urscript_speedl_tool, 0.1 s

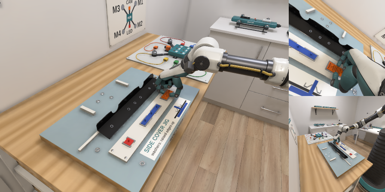R 104 429 569, -1 99 -10, -87 4 50, 10, tips 18 29 107, 18 64 108, 7 45 62, -10 42 56, -22 41 51. Base. Camera 459, 2 61 80, 100 -4 0

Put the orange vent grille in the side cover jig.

speedl(in_tool([0.000, 0.000, 0.000, 0.00, 0.00, 0.00]), a=5)
rq_move(255)
set_thumb([0.000, 0.000, 0.000])
set_index([0.000, 0.000, 0.000])
set_middle([0.000, 0.000, 0.000])
set_ring([0.000, 0.000, 0.000])
set_little([0.000, 0.000, 0.000])
set_base([0.000, 0.000, 0.00])
